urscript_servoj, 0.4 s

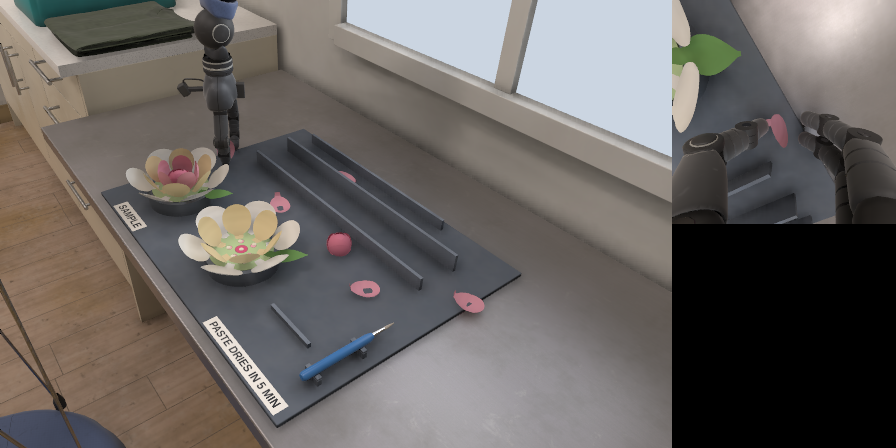R joints 73 31 -111 96 -62 -18 118, 669 -133 31, 0 0 -100, 81 59 0, 40, tips 0 -32 177, 15 31 178, -15 31 178. Torso joints 922. Base. Camera -132 -900 634, 69 41 -60, 53 -85 3
servoj([1.2794, 0.5349, -1.9363, 1.6836, -1.0804, -0.3118, 2.0588])
rq_move(187)
set_thumb([0.000, -0.032, 0.177])
set_index([0.015, 0.031, 0.178])
set_middle([-0.015, 0.031, 0.178])
set_torso([0.922])
set_base([0.000, 0.000, 0.0000])

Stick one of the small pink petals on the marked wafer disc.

servoj([1.2893, 0.5416, -1.9470, 1.7000, -1.0769, -0.3107, 2.0679])
rq_move(209)
set_thumb([0.000, -0.026, 0.177])
set_index([0.015, 0.025, 0.178])
set_middle([-0.015, 0.025, 0.178])
set_base([0.000, 0.000, -0.0002])
